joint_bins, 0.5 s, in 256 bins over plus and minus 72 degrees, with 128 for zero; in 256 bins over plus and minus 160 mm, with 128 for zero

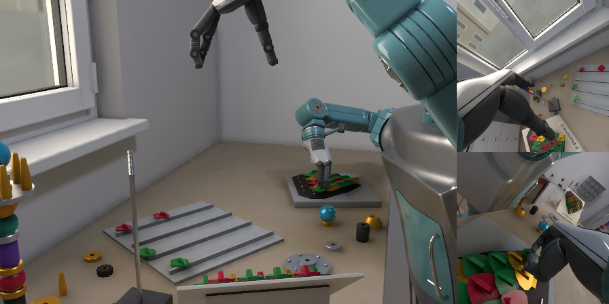R joints 132 118 -101 138 126 -85 -56, 291 -331 40, -10 7 -99, 15 99 5, 0, tips 18 36 106, 19 52 108, 7 44 63. L joints 158 16 -79 66 93 -106 52, 561 87 416, 0 0 -100, -100 0 0, 96, tips 15 12 123, 21 -106 124, 4 -106 125. Torso joints 82. Base. Camera 618 846 464, -5 -96 -26, -100 6 -1

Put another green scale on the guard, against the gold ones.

127 128 127 128 127 129 127 0 128 128 128 128 128 128 128 128 128 128 128 128 128 128 128 128 255 128 128 128 128 128 128 128 128 128 128 128 128 128
